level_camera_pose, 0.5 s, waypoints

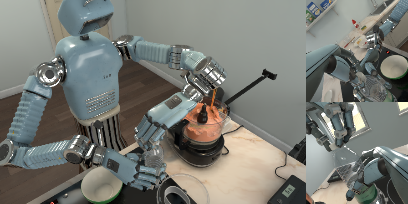R 6 597 479, 71 40 58, 65 -5 -76, 57, tips 17 48 129, 25 122 128, 6 122 128, -11 122 122, -28 118 106. L 6 491 481, 0 100 0, 88 0 48, 24, tips 16 -70 129, 25 -110 128, 6 -112 127, -11 -106 122, -28 -108 106. Camera 1712, 0 60 80, 100 0 0
R502649370571540558565495424057t500500500i500500500m500500500r500500500l500500500 L502623370500600500588500548024t500500500i500500500m500500500r500500500l500500500

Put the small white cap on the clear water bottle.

R501649370571540558565495424042t500511500i499488499m501494499r500498500 L501622369500600500567500575048t500512499i500490500m501491500r500487500l500487500
